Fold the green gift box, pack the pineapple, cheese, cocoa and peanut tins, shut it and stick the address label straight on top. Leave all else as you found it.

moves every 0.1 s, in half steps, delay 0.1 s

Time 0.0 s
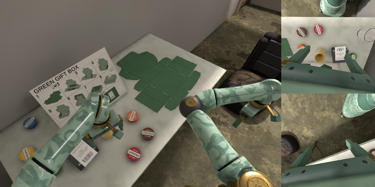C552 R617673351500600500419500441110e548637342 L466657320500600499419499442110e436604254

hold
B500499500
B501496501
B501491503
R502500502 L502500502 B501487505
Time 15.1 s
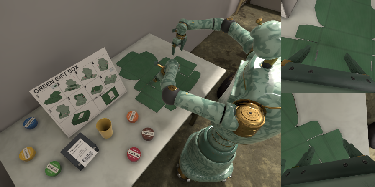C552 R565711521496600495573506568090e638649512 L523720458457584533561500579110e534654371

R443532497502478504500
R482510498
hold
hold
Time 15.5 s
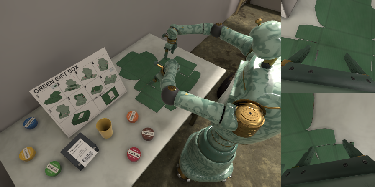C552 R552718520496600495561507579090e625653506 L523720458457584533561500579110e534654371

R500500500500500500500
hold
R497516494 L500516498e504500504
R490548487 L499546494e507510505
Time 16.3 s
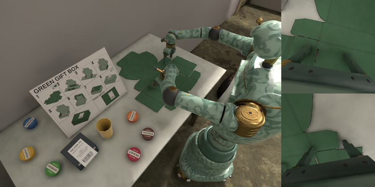C552 R551727518496600495561507579090e622658503 L522729457457584533561500579110e535657372

R500510502 L502528498
hold
hold
R491506493
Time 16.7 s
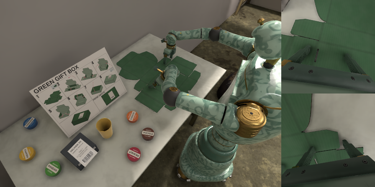C552 R551729518496600495561506579090e622659503 L522729457455583534561500579110e535658372

R484502488 L500530498
R484502486
R489502491
R494498497
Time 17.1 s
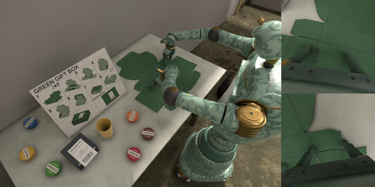C552 R550729516496600496561506579090e620659502 L522729457455583534561500579110e535658372

R494494497
R492484497
R491474495
R489464491494498503500
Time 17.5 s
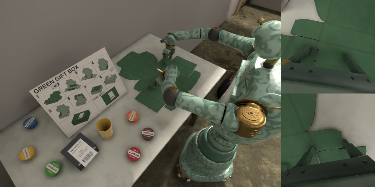C552 R549727516496600496561506579091e620658502 L522729457455583534561500579110e535658372

R487456489491498505500
R484450484487498510500
R480450480485500512500
R477454476482500514500
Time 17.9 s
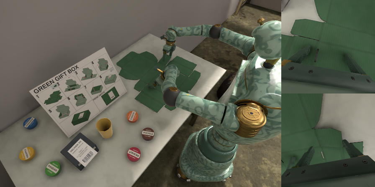C552 R548718514493599491561512579091e622654504 L522729457455583534561500579110e535658372

R475458473480498514500
R472462469480498514500
R475470475480500516500
R506492513482500514500
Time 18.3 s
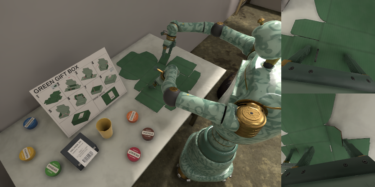C552 R544708509483596479559527576091e623652505 L522729457455583534561500579110e535658372

R537516554483498512500
R541550562487500510500
R529574543493500507500
R512556521496500502500
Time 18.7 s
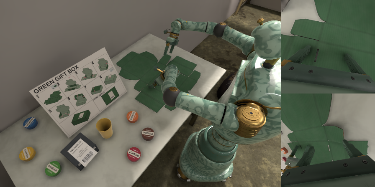C552 R549711516475592468556540573090e630655508 L522729457455583534561500579110e535658371

R503522508
hold
hold
hold
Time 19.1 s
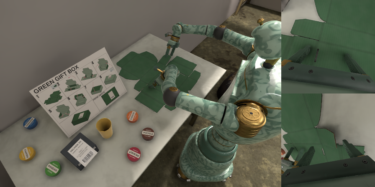C552 R551718519474591467555542572090e631659508 L522729457455583534561500579110e535658372

hold
R496502504
R493504507
hold
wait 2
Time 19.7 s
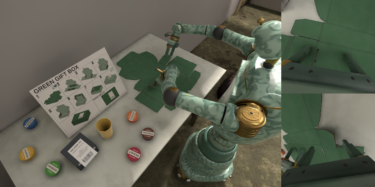C552 R551718519474591467555542572090e630659507 L522729457455583534561500579110e535658372

R482510484507500495500
R470512467513500488500
R470496469511500491500
R477476476504500498494
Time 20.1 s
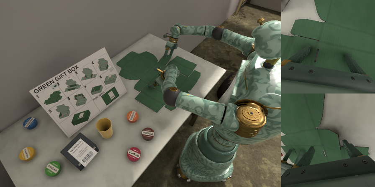C552 R549719517476592470556538573090e627659506 L522729457455583534561500579110e535658372

R474466471496500502500
R465466462493498505494
R461492456489498507500
R463520458487500510494
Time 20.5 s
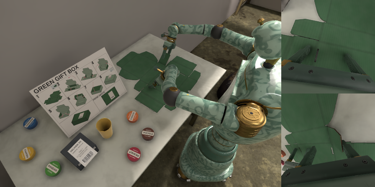C552 R543712509477593471556537574079e624656505 L522729457455583534561500579110e535658372

R465532462489502509500
R468532465491500507494
R472536469
R477542473498500500494
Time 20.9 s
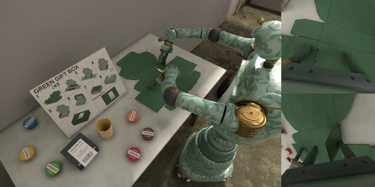C552 R536717500472589464554546571068e621661502 L522729457455583534561500579110e535658372

R482536482
R489530491500500500494
R498506504507500493500
R508474517517500488494
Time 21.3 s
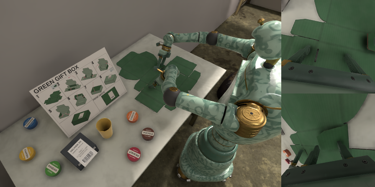C552 R533723496472589464554546571057e617664499 L522729457455583534561500579110e535658372

R511472529522500483500
R511480539526500481494
R507486543528500481500
R507486545528502481494
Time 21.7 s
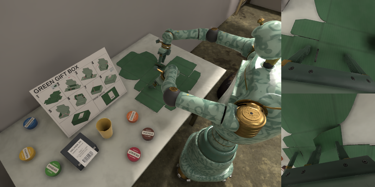C552 R535718501482596479558528577045e615657499 L522729457455583534561500579110e535658372

R509486543528502481500
R509488539528500483494
R505494526517500490500
R499500510505500495494
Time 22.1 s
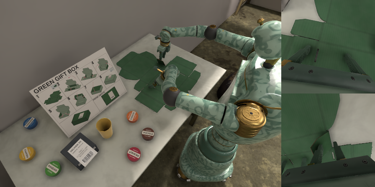C552 R537715508494600497561506579033e610651496 L522729457455583534561500579110e535658372

hold
R496502502500500500494
hold
R498502502500500500494
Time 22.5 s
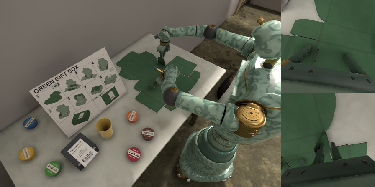C552 R538714511497600502561500579021e610650495 L522729457455583534561500579110e535658372

hold
R498504502500500500494
hold
R496504502500500498497
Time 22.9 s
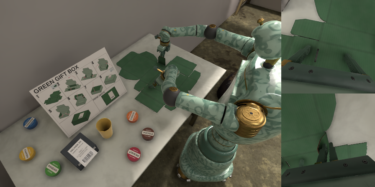C552 R538714511497600503561500579008e610650496 L522729457455583534561500579110e535658372

hold
hold
hold
R509494493500500502500
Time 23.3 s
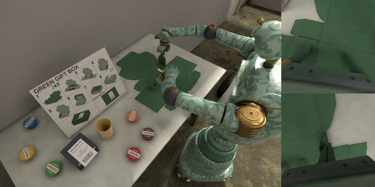C552 R538714511497600503561499579001e609650495 L522729457455583534561500579110e535658372

R522488483503500506500
R530490478507500509500
R529494476510500513500
R529496476512500517500
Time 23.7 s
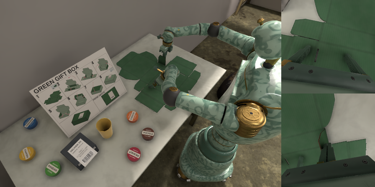C552 R542712507493600506561500579001e617649502 L522729457455583534561500579110e535658372

R529500476512500517500
R529508476512500517500
R529514476512500517500
R528518479512500515500
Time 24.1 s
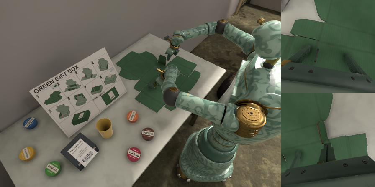C552 R549712502480597516561500579001e630649509 L522729457455583534561500579110e535658372

R526520479509500511500
R524524481505500505500
R522528483
R520530486
